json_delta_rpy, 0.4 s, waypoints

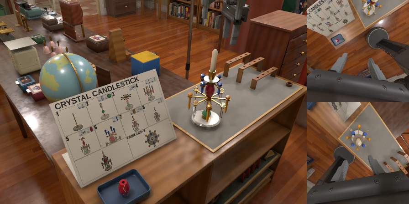R 508 -10 398, 1 0 -100, 75 -66 1, 60. L 399 305 569, 0 -1 -100, -82 -58 0, 62. Camera 132 850 728, 54 -63 -56, -76 -65 -1

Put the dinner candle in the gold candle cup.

{"right": {"position": {"x": -71.8, "y": -50.5, "z": 1.6}, "rotation": {"roll": 0.4, "pitch": 0.4, "yaw": -0.1}}, "left": {"position": {"x": 0.8, "y": -2.4, "z": 0.7}, "rotation": {"roll": 0.3, "pitch": 0.0, "yaw": 0.0}, "grip": 0.56}}
